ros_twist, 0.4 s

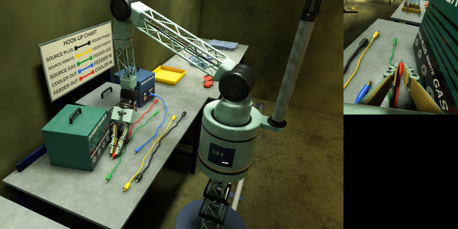R 212 -574 39, 67 9 -74, 13 -99 0, 16. Base. Camera 1152 140 1006, -79 -32 -53, -40 92 4

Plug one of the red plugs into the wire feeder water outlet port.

twist: {linear: {x: -0.158, y: -0.010, z: 0.139}, angular: {x: -0.01, y: 0.01, z: -0.65}}
gripper: {position: 0.000}
cmd_vel: {linear: {x: 0.000, y: 0.000}, angular: {z: 0.000}}
